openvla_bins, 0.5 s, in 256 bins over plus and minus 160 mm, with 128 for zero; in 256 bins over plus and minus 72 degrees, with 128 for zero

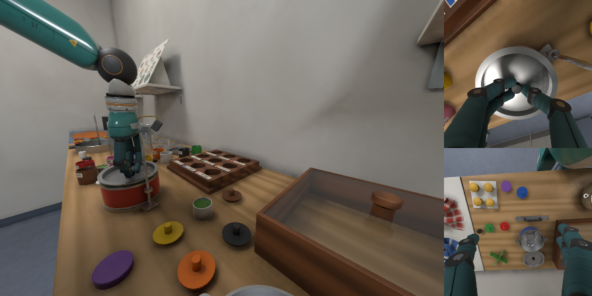R 339 -8 -191, 0 97 24, -70 -17 70, 126, tips 0 -75 146, 12 74 147, -12 74 147. L -236 55 381, -8 95 31, 17 31 -93, 7, tips 0 13 145, 12 -11 146, -12 -12 147. Base. Head 46 14. Camera 228, 0 -97 -25

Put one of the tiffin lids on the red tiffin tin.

128 128 128 128 128 128 255 128 128 128 128 128 128 128 128 128 128 137 131 122 129 124 0 128 128 128 128 128 128 128 128 128 128 128 128 128 128
